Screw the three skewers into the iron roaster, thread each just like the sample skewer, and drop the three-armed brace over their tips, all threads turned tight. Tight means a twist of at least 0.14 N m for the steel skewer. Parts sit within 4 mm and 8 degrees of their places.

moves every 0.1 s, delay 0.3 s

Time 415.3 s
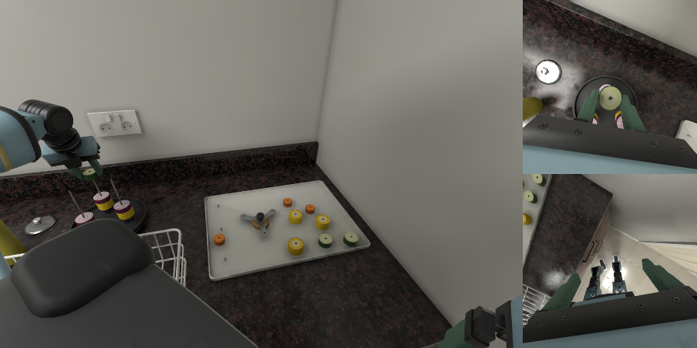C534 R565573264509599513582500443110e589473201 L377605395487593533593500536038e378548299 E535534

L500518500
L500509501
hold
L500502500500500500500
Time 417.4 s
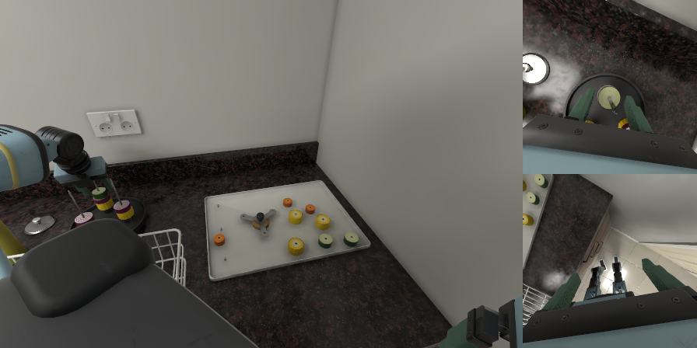C534 R565572264510599514582500443110e590474200 L377608395487593534593500536054e378548299 E535534

L512458498500501500500
L528476495500502500500e501502502
L542493493499503501500
L550505491499503501500
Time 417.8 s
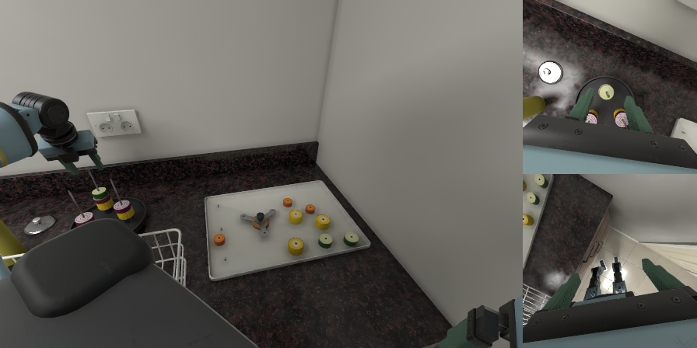C534 R565572264510599514582500443110e590474200 L378588394488593534593499536054e378546299 E535534

L553510490500503500500
L554512490500503499500
L554511490500503499500
L554511490499503500500
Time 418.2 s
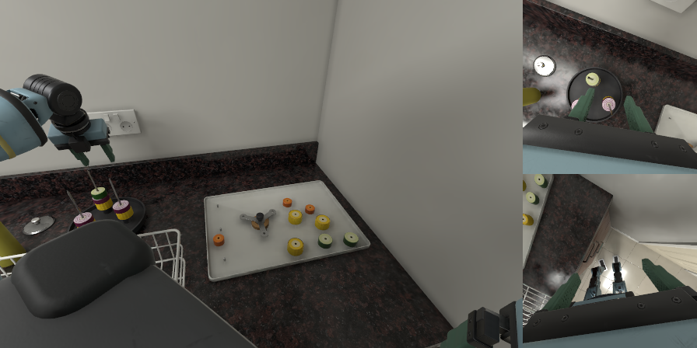C534 R565571263510599514582500443110e590474200 L400586390488593534595500532054e378546299 E535534

L554511490499503500500
L554511490500503499500
L554511490500503499500
L553511491500503500500
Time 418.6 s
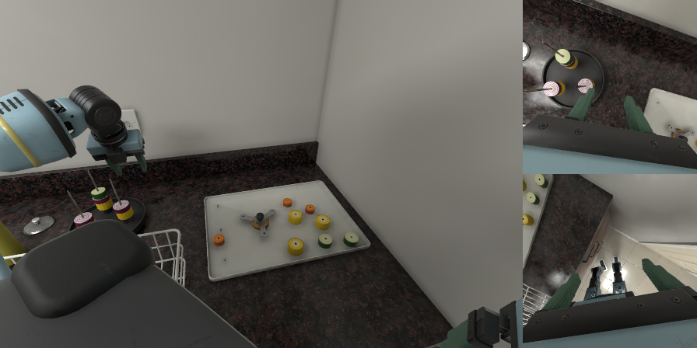C534 R565572263510599514582500443110e590474200 L424591386490593535596500527054e382547306 E535534

L554512491500503500500
L554511490499503500500
L553510490499503500500e527504528
L554511490500503500500
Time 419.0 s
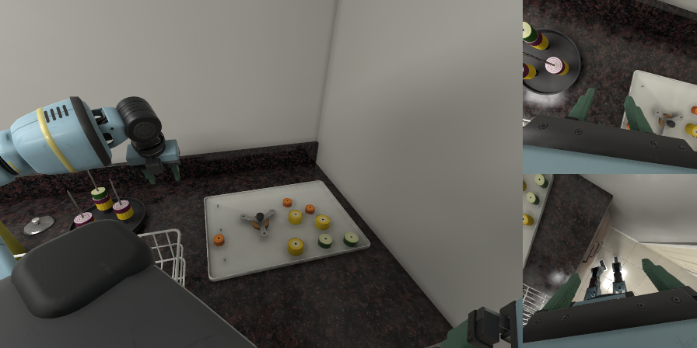C534 R565571263510599514582500443110e590474200 L448596381492593535597500523054e389549316 E535534

L554510491501503499500
L553513490499503500500
L553511491500503500500
L554511491500504500500
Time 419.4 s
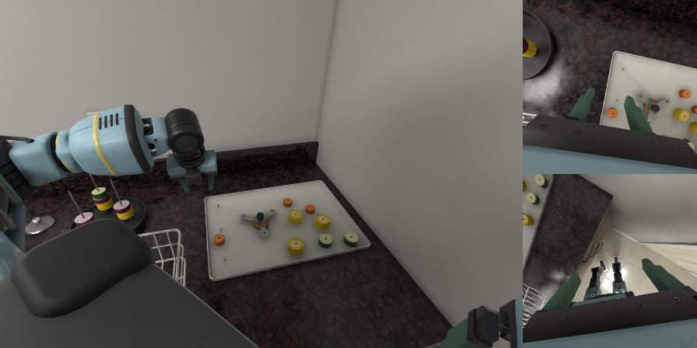C534 R565572264510599514582500443110e590474200 L472601377493593536598500519054e403552329 E535534

L554511490
L554510490500503499500e545505518
L553511490500504499500
L553510491500503500500
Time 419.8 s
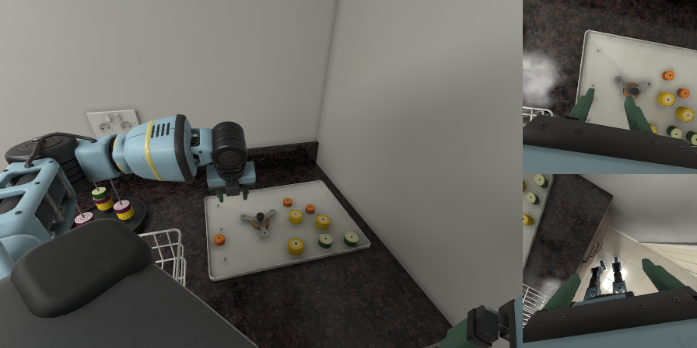C534 R565572264510599514582500443110e590474200 L492605374494593536599500515054e422556339 E535534

L554511491500503500500
L554511491500503500500
L554511490500503500500
L554511490500503499500
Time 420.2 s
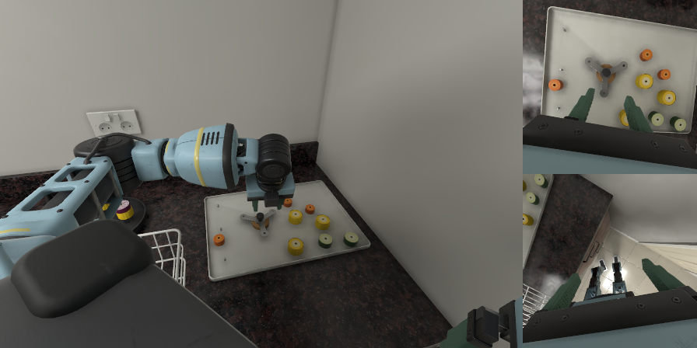C534 R565572263510599514582500443110e590474200 L519610369496593536600500510054e443558345 E535534

L551513491500503499500
L545518492500503500500
L535521494e534507491
L519521497501501499500
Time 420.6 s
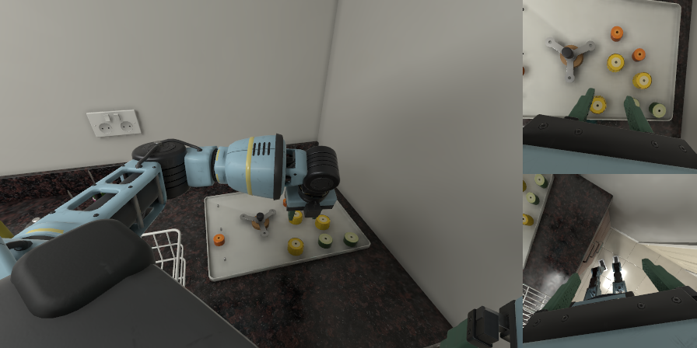C534 R565572263510599514582500443110e590474200 L542615364498593535600500506054e465562344 E535534

L506516499501501499500
hold
L500501500
L500500500
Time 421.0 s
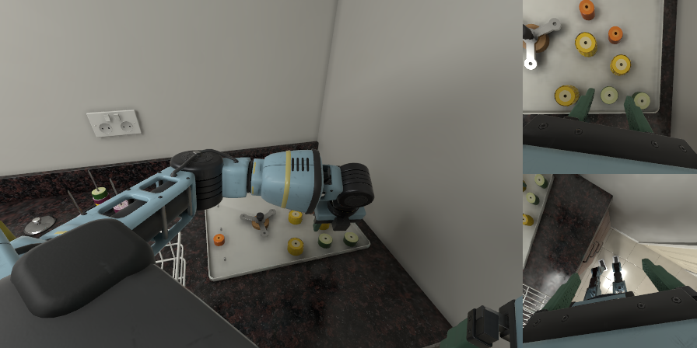C534 R565572264510599514582500443110e589474200 L552623363498593536600500504054e475566341 E535534

hold
hold
hold
L501512500
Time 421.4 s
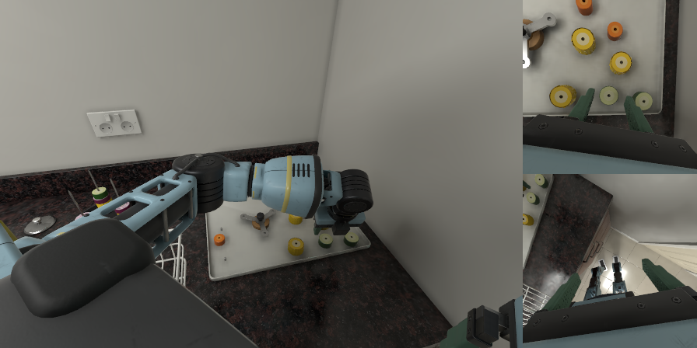C534 R565572264510599514582500443110e590474200 L552624363499593536600500503054e475566341 E535534

L502524499
L501526499
L501518500
L500509500
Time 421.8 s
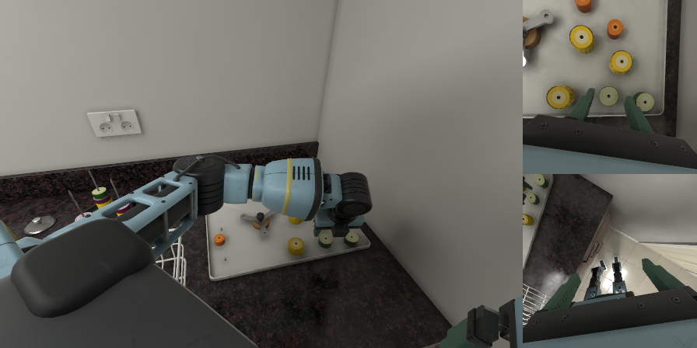C534 R565572264510599514582500443110e590474200 L552631362499593536600500503054e476569340 E535534

hold
hold
hold
hold
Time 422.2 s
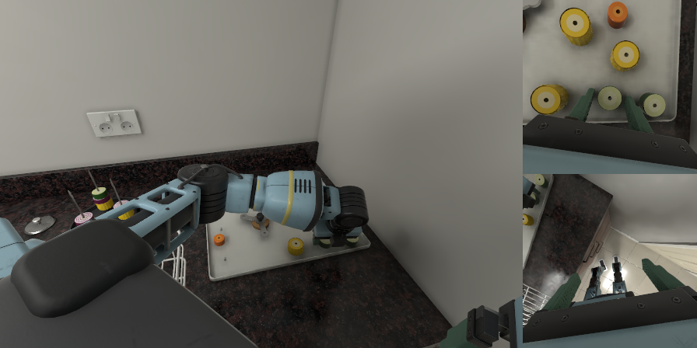C534 R565572264510599514582500443110e590474200 L552635362499593536600500503054e476571339 E535534

L500500500500500500460
L500500500500500500460
L500500500500500500460
L500500500500500500460
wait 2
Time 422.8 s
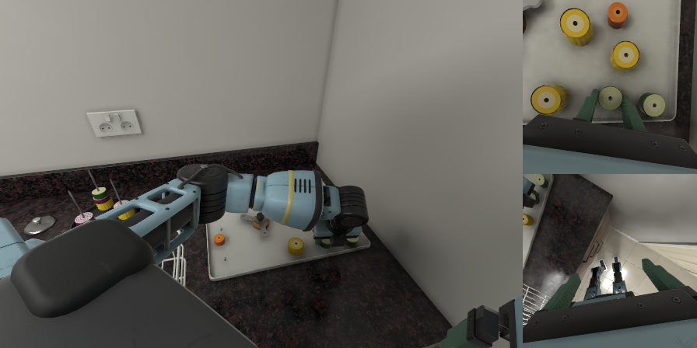C534 R565572264510599514582500443110e590474200 L552635362499593536600500503037e476571339 E535534

L499493500
L498479500
L489468501
L473468502
L460474504
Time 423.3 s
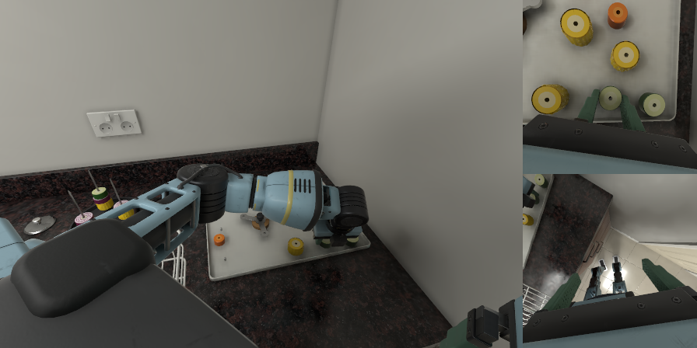C534 R565572264510599514582500443110e590474200 L552632362499593536600500503037e475569340 E535534

L452481505e453487509
L449485505e450488505
L448487504e449490501
L448487504
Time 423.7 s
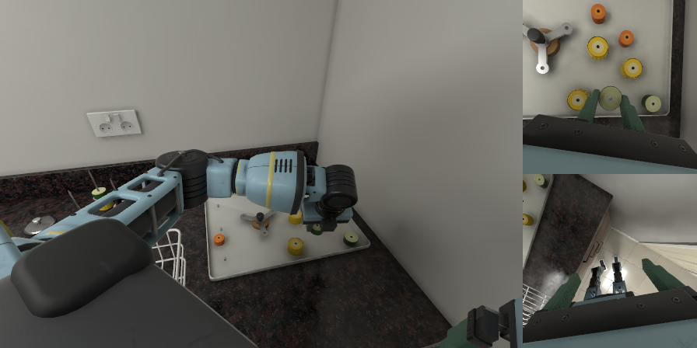C534 R565572264510599514582500443110e590474200 L540619364500593536600499503037e459563344 E535534

L448487504
L449487505
L449487505
L449487505
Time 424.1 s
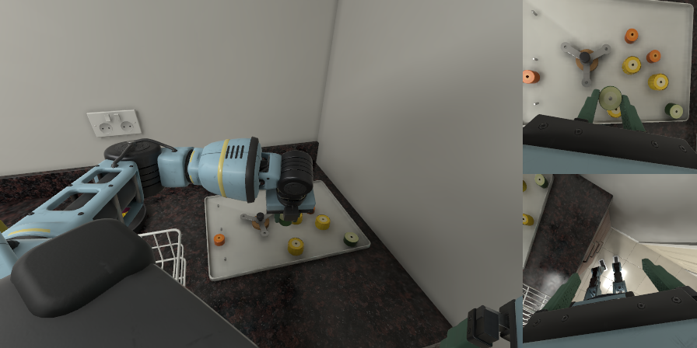C534 R565572264510599514582500443110e590474200 L517614366499593536600499503037e437559344 E535534

L449486504
L449486504
L449487505
L449487505
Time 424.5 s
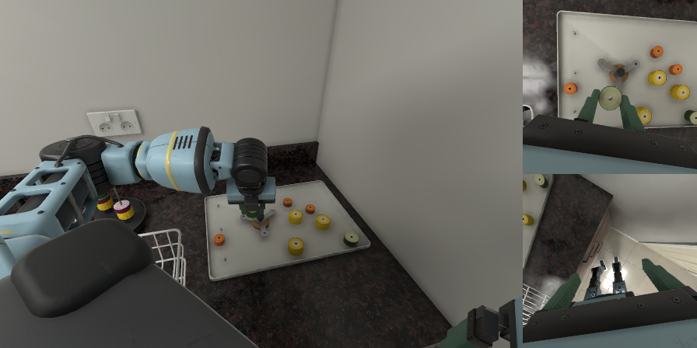C534 R565572264510599514582500443110e590474200 L491607368499593536600499503037e415555336 E535534

L449487505
L449487505
L449487505
L449487504
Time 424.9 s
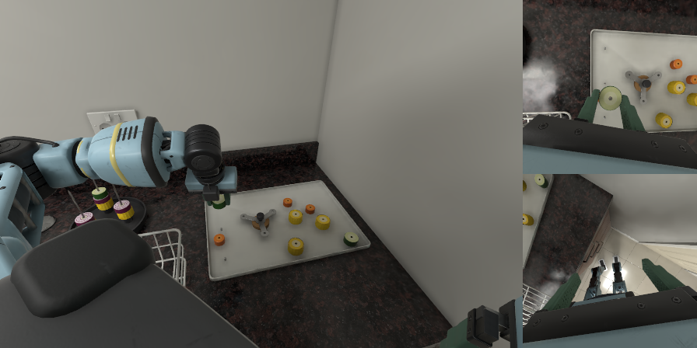C534 R565572264510599514582500443110e590474200 L472602370499593536600499503037e396551324 E535534

L449487505
L449486505e478497466
L450486505e481499468
L450487505e484499470
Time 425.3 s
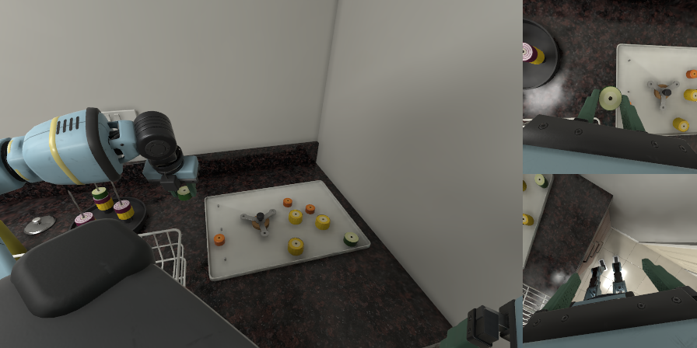C534 R565572264510599514582500443110e590474200 L446595373499593536600499503037e383547308 E535534

L449487505501500501500e487499472
L449487505
L449486505
L453489505
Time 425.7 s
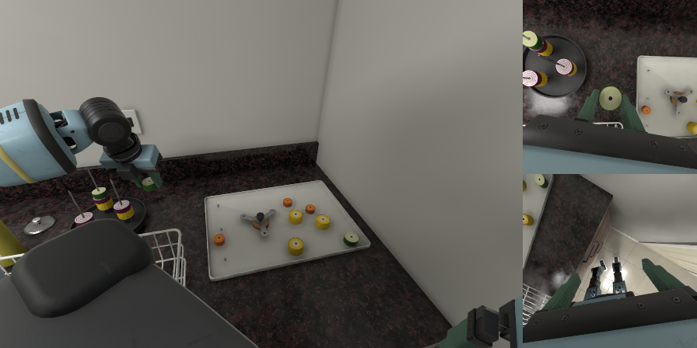C534 R565572264510599514582500443110e590474200 L424589375499593536600500503037e376547294 E535534

L459495504
L471502503
L485510501e498503495
L495512500
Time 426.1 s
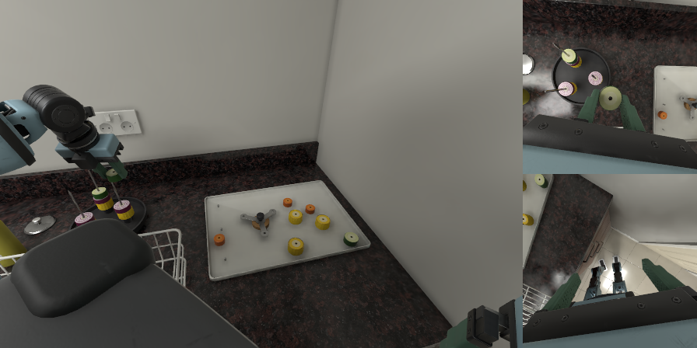C534 R565572264510599514582500443110e590474200 L405585376499593536600500503037e373546286 E535534

hold
L500501500
hold
hold
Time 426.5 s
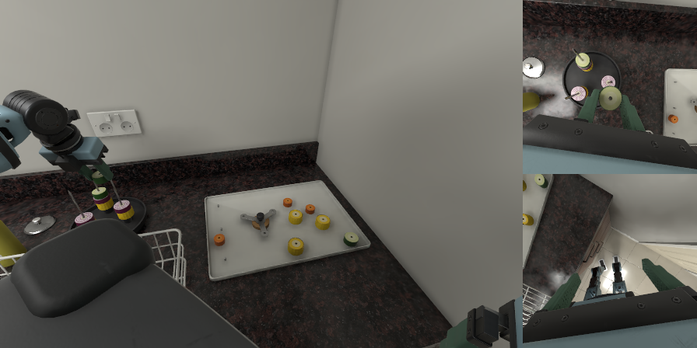C534 R565572264510599514582500443110e590474200 L399589377499593536600500503037e372547285 E535534

hold
L500501510
L499503519
L500506518
L500509512
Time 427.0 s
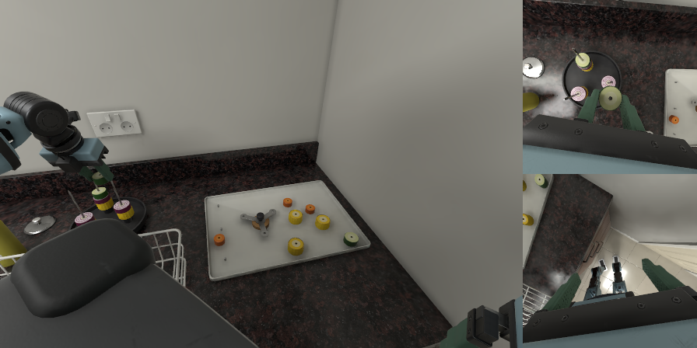C534 R565572264510599514582500443110e590474200 L399589380499593536600500503037e373547286 E535534

L500511505
L500516501
L500527499
L500539500
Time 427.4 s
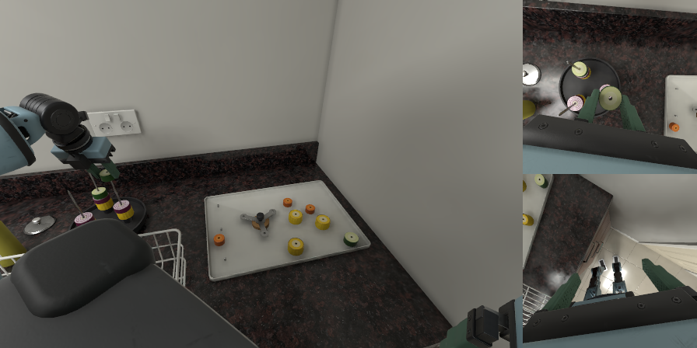C534 R565572264510599514582500443110e590474200 L399593384499593536600500503037e374547291 E535534

L500542500500500499500e501504503
L500539500e501505503
L500528500
L500518500
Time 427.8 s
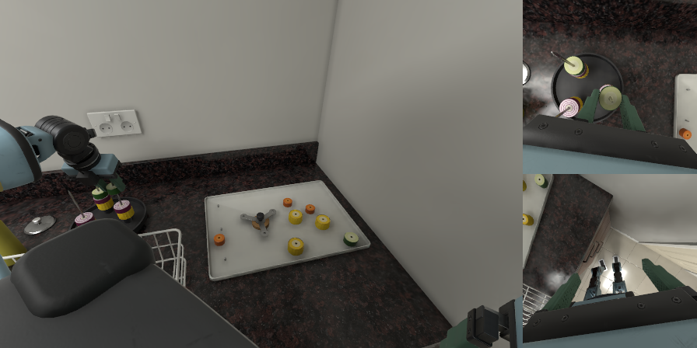C534 R565572264510599514582500443110e590474200 L399608384499593536600500503037e375547291 E535534

L500508500
hold
hold
hold
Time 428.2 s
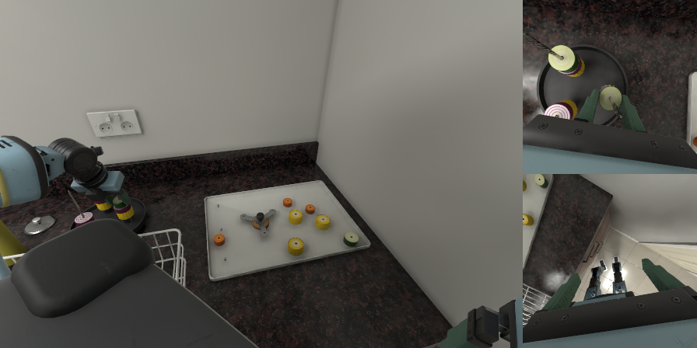C534 R565572264510599514582500443110e590474200 L399616384499593536600500503037e375548292 E535534

hold
L500501500499500500517
hold
L500501500500500500500
hold
L499491500
L500476500
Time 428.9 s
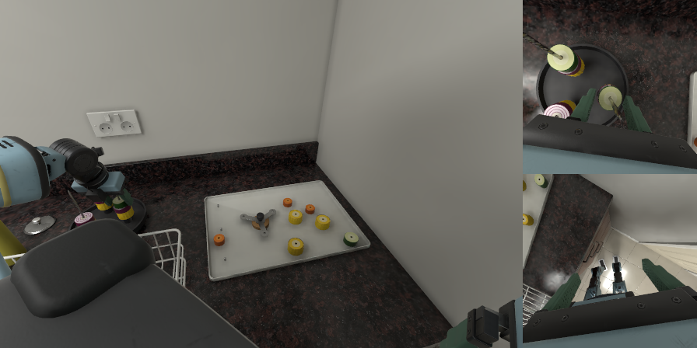C534 R565572263510599514582500443110e590474200 L399616384499593536600500503054e375548292 E535534

L500462500
L500452500
L502449499e499501499
L504449499e501502503
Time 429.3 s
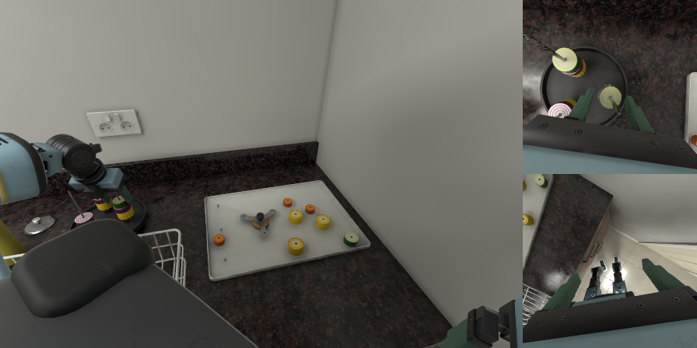C534 R565572263510599514582500443110e590474200 L399607384499593536600500503054e374547291 E535534

L514460499
L530479497
L543496496
L550506495
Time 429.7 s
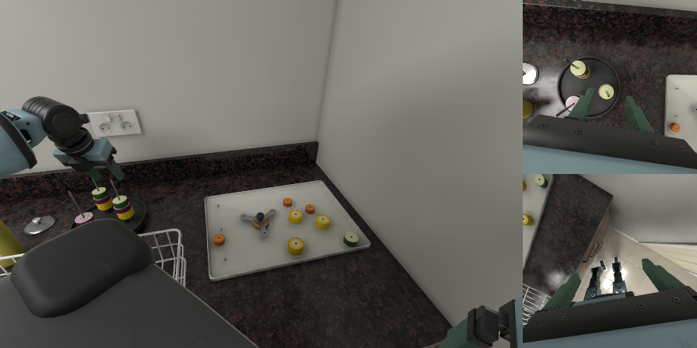C534 R565572264510599514582500443110e590474200 L400587384499593536600499503054e375547292 E535534

L553510494
L553511493
L553511494
L554512494500501500500
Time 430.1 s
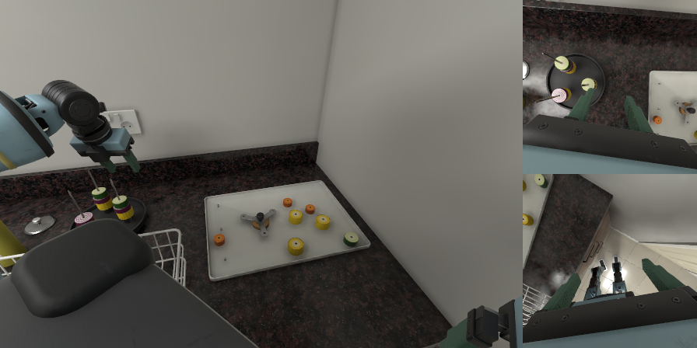C534 R565572264510599514582500443110e590474200 L419586382499593536600500503054e378546299 E535534

L554511494
L553511494
L552511494
L553511494
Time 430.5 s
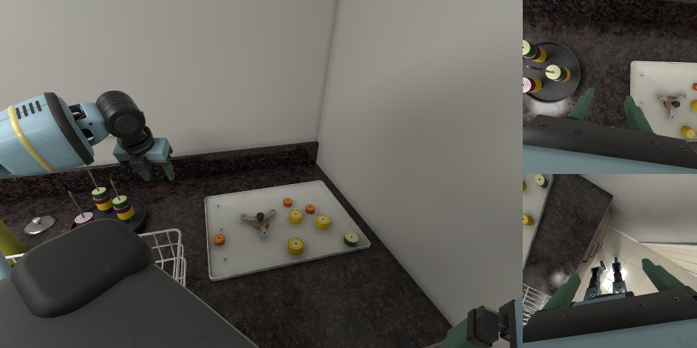C534 R565572264510599514582500443110e590474200 L446592378499593536600500502054e385548311 E535534

L553511494e534505532
L553511494e537503531
L553510494
L553511494
